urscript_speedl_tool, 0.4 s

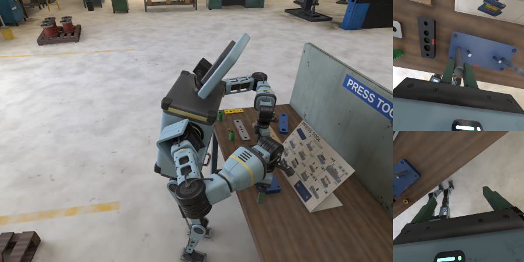R 250 771 653, 0 100 0, -23 1 -97, 110. L 361 919 1115, 0 100 0, 16 0 -99, 22. Base. Camera 1087, 0 60 80, 100 0 0

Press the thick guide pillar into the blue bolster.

speedl(in_tool([0.000, 0.000, 0.000, 0.00, 0.00, 0.00]), a=5) # right
rq_move(0) # right
speedl(in_tool([-0.001, 0.001, 0.022, 0.00, -0.01, 0.00]), a=5) # left
rq_move(255) # left
set_base([0.000, 0.000, 0.000])
